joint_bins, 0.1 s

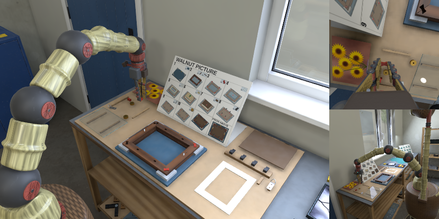R joints -18 37 18 60 0 64 95, 738 232 864, 1 0 -100, -98 -22 -1, 19. Torso joints 80. Camera -37 -628 1597, 61 54 -58, 66 -75 -2

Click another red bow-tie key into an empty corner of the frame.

134 118 133 139 128 123 147 18 128
